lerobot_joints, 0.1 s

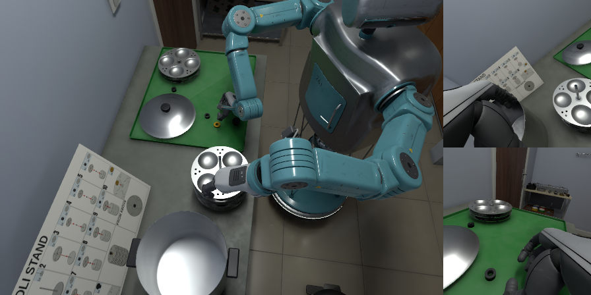R joints 107 5 -122 94 -93 105 35, 485 -155 55, 49 -25 -84, -46 -89 0, 19, tips 16 23 107, 17 70 108, 6 43 74. L joints 120 37 -75 50 96 -93 -7, 604 301 368, -14 -3 -99, -88 45 11, 96, tips 15 12 123, 21 -106 124, 4 -106 125. Torso joints 282. Base. Camera 717 536 989, -17 -49 -86, -93 36 -2
{"right_j1.pos": 107.5, "right_j2.pos": 5.2, "right_j3.pos": -122.0, "right_j4.pos": 94.1, "right_j5.pos": -93.1, "right_j6.pos": 105.2, "right_j7.pos": 34.7, "right_grip.pos": 20, "right_thumb_x.pos": 16.4, "right_thumb_y.pos": 23.0, "right_thumb_z.pos": 106.9, "right_index_x.pos": 17.1, "right_index_y.pos": 70.3, "right_index_z.pos": 108.1, "right_middle_x.pos": 6.5, "right_middle_y.pos": 43.2, "right_middle_z.pos": 74.3, "left_j1.pos": 120.0, "left_j2.pos": 36.8, "left_j3.pos": -74.7, "left_j4.pos": 50.2, "left_j5.pos": 96.0, "left_j6.pos": -93.3, "left_j7.pos": -7.3, "left_grip.pos": 100, "left_thumb_x.pos": 15.2, "left_thumb_y.pos": 12.0, "left_thumb_z.pos": 123.1, "left_index_x.pos": 21.2, "left_index_y.pos": -105.6, "left_index_z.pos": 124.2, "left_middle_x.pos": 4.1, "left_middle_y.pos": -106.2, "left_middle_z.pos": 125.3, "t1.pos": 281.7, "forward.pos": 0.0, "left.pos": 0.0, "turn_left.pos": 0.0}

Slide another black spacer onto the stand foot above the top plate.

{"right_j1.pos": 106.2, "right_j2.pos": 5.2, "right_j3.pos": -122.4, "right_j4.pos": 92.8, "right_j5.pos": -92.7, "right_j6.pos": 105.2, "right_j7.pos": 35.9, "right_grip.pos": 20, "right_thumb_x.pos": 16.5, "right_thumb_y.pos": 22.5, "right_thumb_z.pos": 106.8, "right_index_x.pos": 17.1, "right_index_y.pos": 70.4, "right_index_z.pos": 108.0, "right_middle_x.pos": 6.5, "right_middle_y.pos": 43.2, "right_middle_z.pos": 74.4, "left_j1.pos": 120.1, "left_j2.pos": 36.8, "left_j3.pos": -74.6, "left_j4.pos": 50.3, "left_j5.pos": 96.0, "left_j6.pos": -93.3, "left_j7.pos": -7.3, "left_grip.pos": 100, "left_thumb_x.pos": 15.1, "left_thumb_y.pos": 11.9, "left_thumb_z.pos": 123.1, "left_index_x.pos": 21.2, "left_index_y.pos": -105.6, "left_index_z.pos": 124.3, "left_middle_x.pos": 4.1, "left_middle_y.pos": -106.1, "left_middle_z.pos": 125.3, "t1.pos": 281.8, "forward.pos": 0.0, "left.pos": -0.1, "turn_left.pos": 0.0}
